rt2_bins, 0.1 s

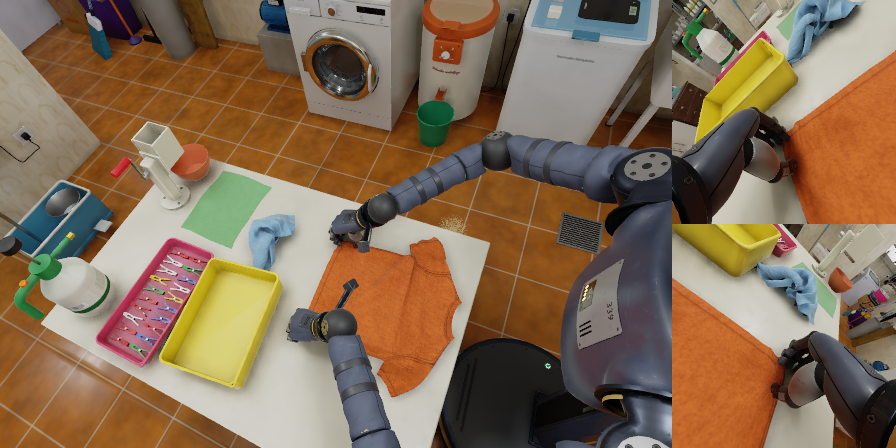R 641 -149 896, 0 1 -100, 100 4 0, 31, tips 15 24 124, 22 69 125, 4 69 125, -13 70 121, -27 72 109. L 636 114 896, 0 0 -100, -100 4 0, 30, tips 15 -24 124, 20 -68 126, 4 -69 125, -13 -70 121, -28 -72 109. Base. Camera 357 332 1879, 29 -45 -84, -92 -36 -12

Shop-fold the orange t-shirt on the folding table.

0 131 128 128 128 128 128 173 128 128 128 127 128 129 128 128 128 128 128 128 128 128 128 130 128 128 128 128 128 174 128 128 128 128 128 128 128 128 128 128 128 128 128 128 128 128 128 128
